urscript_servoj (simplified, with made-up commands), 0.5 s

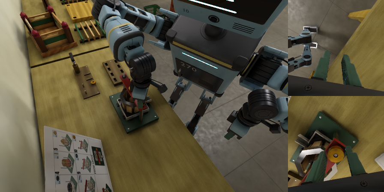R joints 152 28 -114 109 116 -75 137, 449 -109 1006, 0 0 -100, 91 41 0, 38. L joints 148 65 -107 139 -74 87 -24, 341 257 982, 0 0 -100, 99 -11 0, 24. Torso joints 389. Base. Camera 774 129 1566, -50 -35 -79, -60 80 3
right: servoj([2.6459, 0.4960, -1.9833, 1.9098, 2.0309, -1.3163, 2.3976])
right: rq_move(167)
left: servoj([2.5858, 1.1268, -1.8751, 2.4202, -1.2946, 1.5203, -0.4274])
left: rq_move(199)
set_torso([0.389])
set_base([0.000, 0.000, 0.0000])

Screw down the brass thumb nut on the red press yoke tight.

right: servoj([2.5561, 0.5231, -1.8760, 1.9139, 1.9619, -1.3943, 1.6554])
right: rq_move(162)
left: servoj([2.5850, 1.1278, -1.8758, 2.4208, -1.2955, 1.5198, -0.4278])
set_base([0.000, 0.000, -0.0003])
